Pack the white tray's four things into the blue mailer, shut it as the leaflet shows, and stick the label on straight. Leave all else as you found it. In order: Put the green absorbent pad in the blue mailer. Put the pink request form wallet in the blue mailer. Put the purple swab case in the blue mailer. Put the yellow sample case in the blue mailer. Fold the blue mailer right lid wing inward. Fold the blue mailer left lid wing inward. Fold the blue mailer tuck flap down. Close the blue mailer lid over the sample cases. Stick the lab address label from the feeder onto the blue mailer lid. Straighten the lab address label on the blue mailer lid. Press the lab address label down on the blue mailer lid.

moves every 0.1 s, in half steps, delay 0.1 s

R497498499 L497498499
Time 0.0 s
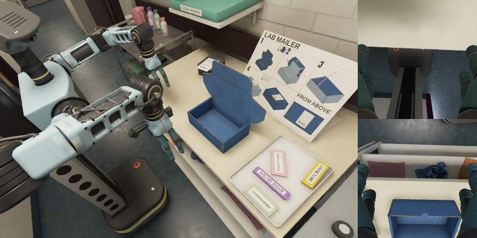C547 R467626343500600500440500580112t519434631i519566631m481566631r481434631e416562287 L453628433500600500560500420112t519566631i519434631m481434631r481566631e391587476

R497492499 L497492499
R497480499e503482501 L497480499e502482499
R497464499e503464501 L497464499e500466500
R497456502e503452501 L496456501e500456500
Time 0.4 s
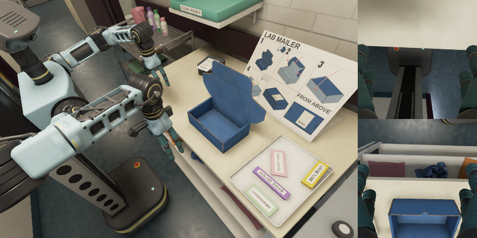C547 R467622343500600500440500580112t519434631i519566631m481566631r481434631e415560287 L453624433500600500560500420112t519566631i519434631m481434631r481566631e391585476

R496462501e503460501 L496462501e500462500
Re503476501
R497490499 L498490501
hold
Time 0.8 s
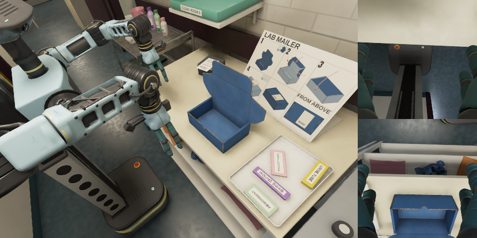C547 R467619343500600500440500580112t519434631i519566631m481566631r481434631e416554287 L452620433500600500560500420112t519566631i519434631m481434631r481566631e391580476

hold
hold
hold
B500498500
B500491499
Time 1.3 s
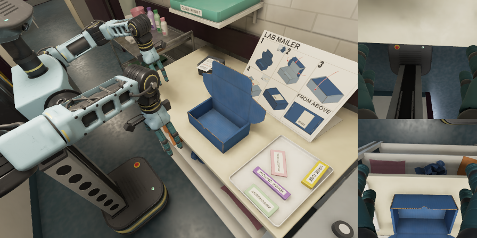C547 R467619343500600500440500580112t519434631i519566631m481566631r481434631e416554286 L453620433500600500560500420112t519566631i519434631m481434631r481566631e391580476

B501482499
B502474498
B502466498
B502458497
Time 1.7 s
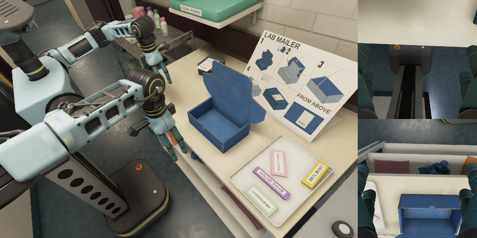C547 R473619334500600500441500581112t519434631i519566631m481566631r481434631e422554278 L459620424500600500559500419112t519566631i519434631m481434631r481566631e399580468

B502452497
B503447496
B503443496
B503440496
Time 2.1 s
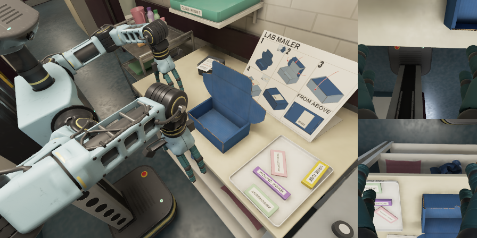C547 R487619316500600500442500581112t519434631i519566631m481566631r481434631e435554260 L474620406500600500558500419112t519566631i519434631m481434631r481566631e414580450

B503439496
B503439496
B503441496
B503443496
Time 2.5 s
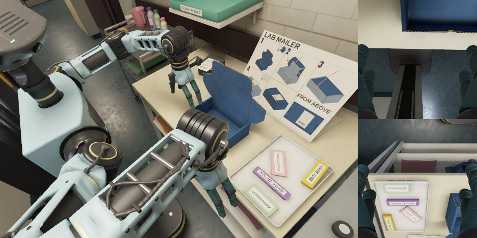C547 R503619294500600500443500582112t519434631i519566631m481566631r481434631e450554239 L491620384500600500557500418112t519566631i519434631m481434631r481566631e431580430

B502447497
R497498502 B502453497
B502460497
B502467498
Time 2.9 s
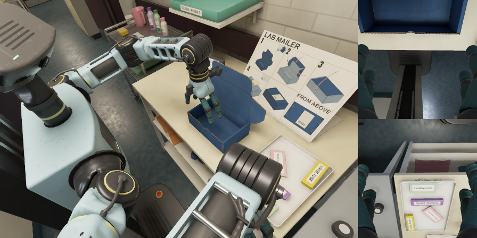C547 R515619276499600500443499582112t519434631i519566631m481566631r481434631e461554223 L504620367500600500557500418112t519566631i519434631m481434631r481566631e444580413

B501475499
B501483499
B501492499
hold
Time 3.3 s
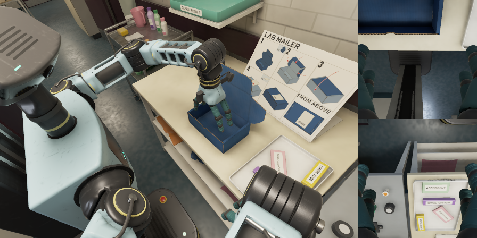C547 R520619270499600500444499583112t519434631i519566631m481566631r481434631e466554216 L509620360500600500556500417112t519566631i519434631m481434631r481566631e449580407

hold
hold
hold
hold
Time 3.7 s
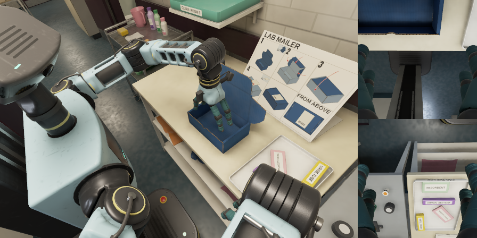C547 R519619270500600500444500583112t519434631i519566631m481566631r481434631e466554216 L509620361500600500556500417112t519566631i519434631m481434631r481566631e449580407

hold
hold
hold
hold
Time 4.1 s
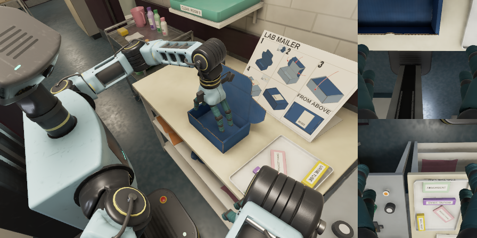C547 R519619270500600500444500583112t519434631i519566631m481566631r481434631e466554216 L509620361500600500556500417112t519566631i519434631m481434631r481566631e449580407

R503504501503502501500e508512494
R514514503508504502500e523532487
R527528511512508504500e540556477
R539546522515510504500e563584476
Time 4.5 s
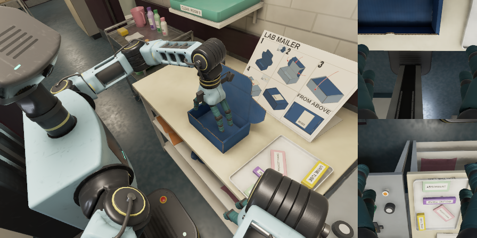C547 R522621271498600504445496584112t519434631i519566631m481566631r481434631e469559214 L509620361500600500556500417112t519566631i519434631m481434631r481566631e449580407

R548564538516510506500e584604484
R553578559515508507500e605622501
R552588579507504507500e617618521
R550588597501500504500e627608546
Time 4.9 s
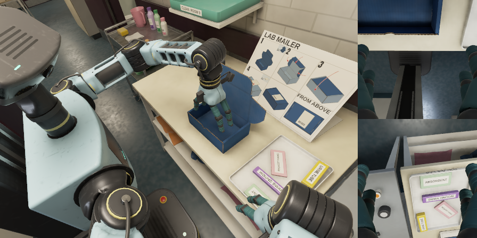C547 R532635281493599513450485586112t519434631i519566631m481566631r481434631e485578213 L509620361500600500556500417112t519566631i519434631m481434631r481566631e449580407

R543582609492494498500
R536568612485490493500e614568584 Le499500496
R527554603485490489500e597548588
R522536585484490484500e575524577
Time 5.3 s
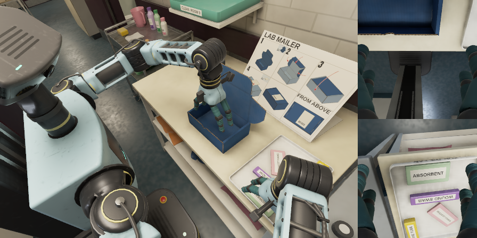C547 R539647299495600505446493584112t519434631i519566631m481566631r481434631e505591226 L509620361500600500556500417112t519566631i519434631m481434631r481566631e449580407

R515522560488492486500e551512560
R509510535492496488500e529502536
R503504515497498495500
hold
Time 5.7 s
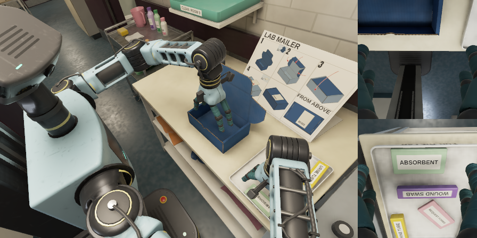C547 R541649305499600500444500583112t519434631i519566631m481566631r481434631e512592234 L509620361500600500556500417112t519566631i519434631m481434631r481566631e449580407

hold
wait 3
R496496501
hold
hold
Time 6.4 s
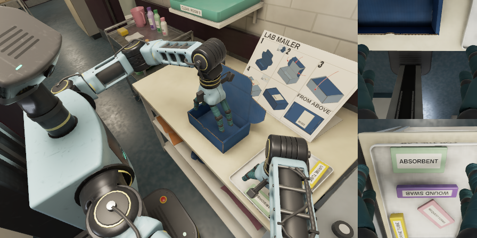C547 R540649305499600500443500582112t519434631i519566631m481566631r481434631e512592234 L509620361500600500556500417112t519566631i519434631m481434631r481566631e449580407

R496498501
hold
hold
R497520502 L478496528500516500500
R497540502499500498500 L456494557500532500500
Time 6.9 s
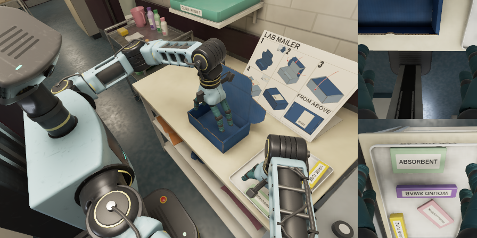C547 R540651305499600500443500582112t519434631i519566631m481566631r481434631e512592234 L507620363500600500552500415112t519566631i519434631m481434631r481566631e449580408

R495558503 L436490588500548500500e438486579
R494562502 L425490603500556500500e422486588
R496556501 L421488611500560500500
R494546499 L420488613499562503500
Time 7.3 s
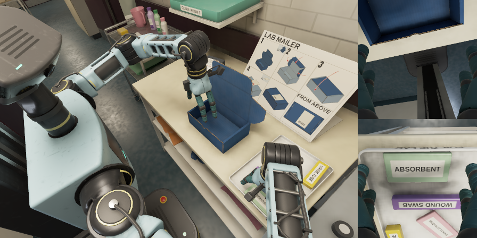C547 R540660305500600499444500583112t519434631i519566631m481566631r481434631e512594235 L497618377501600500527500404112t519566631i519434631m481434631r481566631e436579422

R497536499 L425490617499564503500
R497530499 L433494621499564503500e403500560
R497520499 L441496626501564502500e403494550
L446498630501564502500e411498540
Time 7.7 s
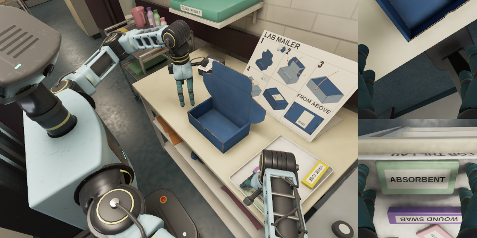C547 R540666305500600500443500582112t519434631i519566631m481566631r481434631e512596235 L485617401501600499485500401112t519566631i519434631m481434631r481566631e420579434

R497502499 L453498632501564502500e419506531
Rt500501500i500499500m500499500r500501500 L456500630501564502500
L461500619501558502500
L466498602501548502500
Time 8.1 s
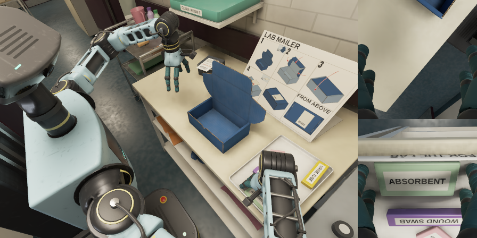C547 R540666305500600500443500583112t519434631i519566631m481566631r481434631e512596235 L479617420501600499454500411112t519566631i519434631m481434631r481566631e407581439

L477498565501530502500
L487500533
hold
hold
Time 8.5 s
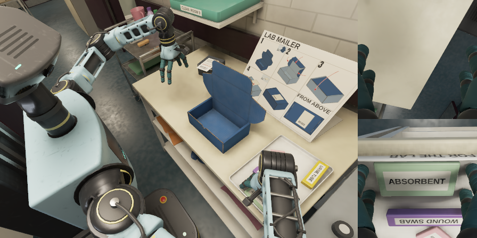C547 R540666305500600500444500583112t519434631i519566631m481566631r481434631e512596235 L476617428500600500443499418112t519566631i519434631m481434631r481566631e403581440

L499498498
Rt500501501 L499498498500502500500
Rr500502501
hold
Rm500499501
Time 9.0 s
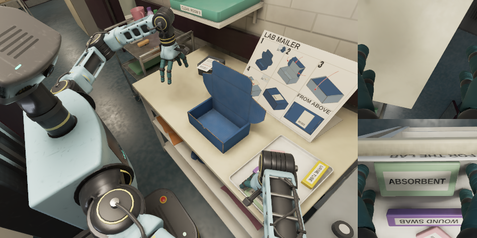C547 R540666305500600500444500583112t519434631i519566631m481566631r481434631e512596235 L476617428500600499442499419112t519566631i519434631m481434631r481566631e403581439

Rt500505500i500494500m500494500r500506500
hold
hold
Rt500505500i500494500m500494500r500506500
Rt500505500i500493500m500493500r500506500
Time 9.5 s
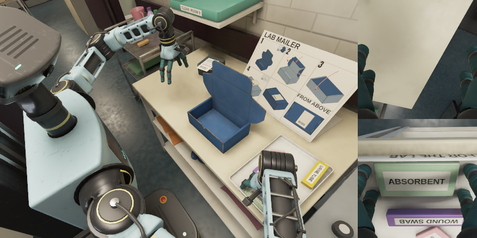C547 R540666305500600500443500582106t519439631i519561630m481561630r481440631e512596235 L476617428500600499442499419112t519566631i519434631m481434631r481566631e403581439

Rt500506501i500493501m500493501r500506501
Rt500506501i500493501m500493501r500506501
Rt500506501i500493501m500493501r500507501
Rt500505500m500493501r500503501
Rt500502500i500495501m500495501r500504501
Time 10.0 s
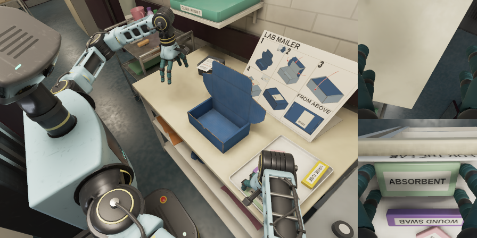C547 R540666305500600500443500582098t519443631i519557630m481557630r481443631e512596235 L476617428500600499442499419112t519566631i519434631m481434631r481566631e403581439

Rt500506501i500488502m500489502r500511502
Rt500511502i500482502m500482502r500519502
Rt500513502i500479502m500479502r500521502
Rt500512502
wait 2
R499496498
R500486500
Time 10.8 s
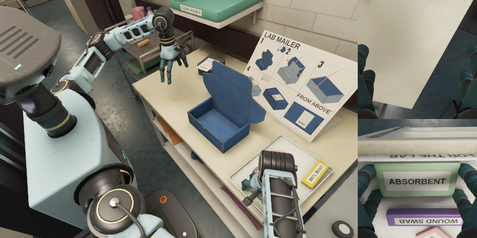C547 R540666305500600500443500582095t519444631i519555631m481555631r481444631e512596235 L476617428500600499442499419112t519566631i519434631m481434631r481566631e403581439

R499458506
R497426514
R494404533
R494398558
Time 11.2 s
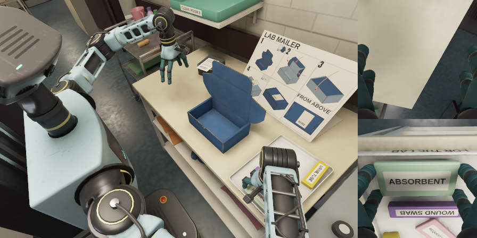C547 R540658306500600500444500583095t519444631i519555631m481555631r481444631e513594236 L476617428500600500442499419112t519566631i519434631m481434631r481566631e403581439

R489410586 L497500499
R483428606
R474452620e547494606
R466470628e541492615
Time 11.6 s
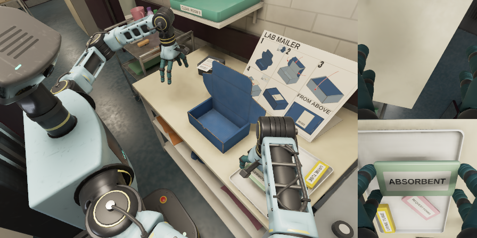C547 R538644321500600499444500583095t519444631i519555631m481555631r481444631e520593249 L476617428500600500442499419112t519566631i519434631m481434631r481566631e403581439

R460484629
R459492630
R457496632
R457498632
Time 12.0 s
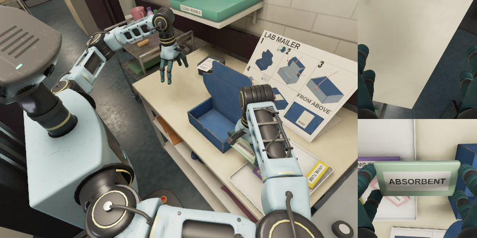C547 R532641343500600499444501583095t519444631i519555631m481555631r481444631e525593271 L476617428500600500442499419112t519566631i519434631m481434631r481566631e403581440

R454500631
R449502627
R444506623
R441508619e463498615
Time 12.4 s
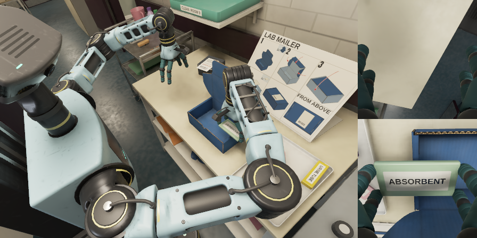C547 R524641368500600498443501582095t519444631i519555631m481555631r481444631e523593293 L476617428500600500442499419112t519566631i519434631m481434631r481566631e403581440

R443510605e460494600
R451510585
R468506552
R484504523
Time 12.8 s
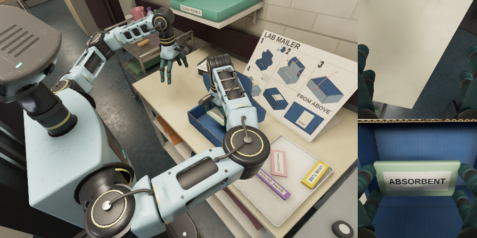C547 R516643383500600498443501582095t519444631i519555631m481555631r481444631e517592308 L476617429500600499442499419112t519566631i519434631m481434631r481566631e403581440

hold
hold
hold
R499498498
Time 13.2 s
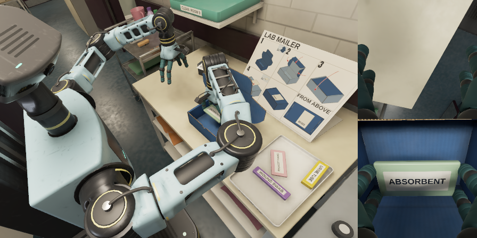C547 R515643385500600499444501583095t519444631i519555631m481555631r481444631e516593309 L476617428500600499442499419112t519566631i519434631m481434631r481566631e403581440

R499512498
R502534499
R502558499
R502574499
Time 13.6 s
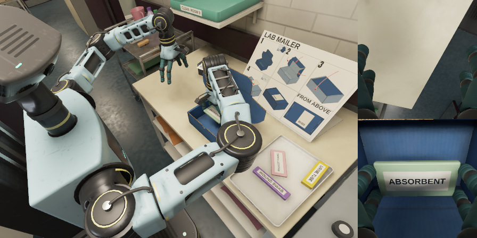C547 R515648386500600499443501582095t519444631i519555631m481555631r481444631e516595309 L476617428500600499442499419112t519566631i519434631m481434631r481566631e403581440

R503580498502500499500
R502580499
R501568497
R499554496
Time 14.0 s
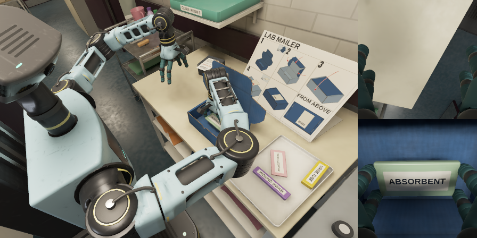C547 R515660386500600500443500582095t519444631i519555631m481555631r481444631e515601309 L476617429500600499442499419112t519566631i519434631m481434631r481566631e403581440

R499534496
hold
hold
hold
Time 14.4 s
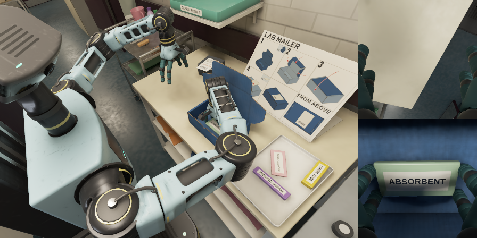C547 R516666386500600500443500582095t519444631i519555631m481555631r481444631e515604309 L476617428500600499442499419112t519566631i519434631m481434631r481566631e403581440

hold
hold
R501500497
R502500496
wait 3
Rt500509502i500485502m500485502r500515502
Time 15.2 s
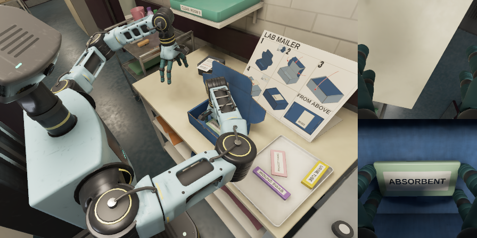C547 R516666385501600500443500582097t519443631i519556631m481556631r481443631e515604309 L476617428500600499442499419112t519566631i519434631m481434631r481566631e403581440

Rt500503501i500495501m500495501r500505501
Rt500499500i500501500m500501500r500499500
Rt500497500i500503500m500503500r500497500
Rt500495500i500505500m500505500r500495500
Rt500493500i500507500m500507500r500493500
Rm500505500r500495500
Rt500495499i500503500r500498500
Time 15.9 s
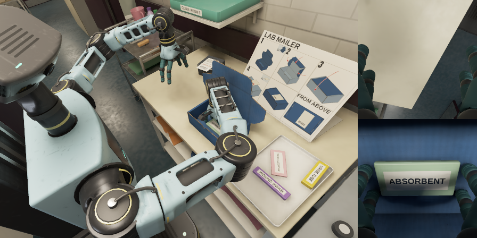C547 R516666385501600500443500582110t519437631i519563631m481563631r481437631e515604309 L476617428500600499442499419112t519566631i519434631m481434631r481566631e403581440

hold
Rt500499500m500499500
R499494496t500502500i500499500
R498478497
R498460497t500503500
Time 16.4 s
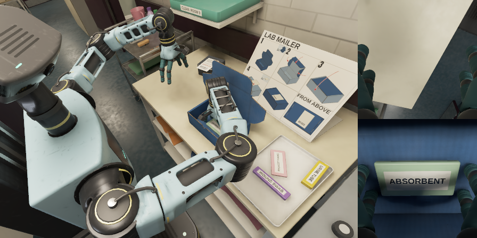C547 R516665385501600500443500582111t519436631i519563631m481562631r481437631e515603309 L476617429500600499442499419112t519566631i519434631m481434631r481566631e403581440

R499464498
R501478497
hold
hold
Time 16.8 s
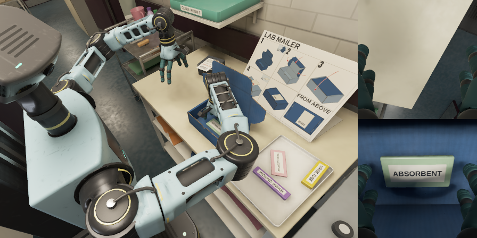C547 R516661385501600500443500583109t519438631i519562631m481562631r481437631e515601308 L476617429500600499442499419112t519566631i519434631m481434631r481566631e403581440

R499498498
hold
R499482496t500513500i500487500m500487500r500512500e503484501
R500452493500498500500
R507424475500494500500t500512500i500488500m500488500r500512500
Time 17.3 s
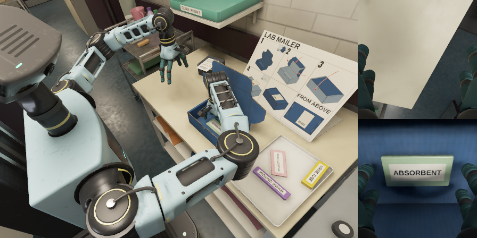C547 R516658385501600500443500582091t519447631i519554631m481554631r481445631e516599308 L476617429500600499442499419112t519566631i519434631m481434631r481566631e403581440

R516406450500486500500t500512500i500488500m500488500r500511500
R534412418500478500500t500505500i500495500m500495500r500511500
R547430395498470501500t500505500i500495500m500495500r500505500
R560454383498466501500t500503500i500495500m500495500r500504500
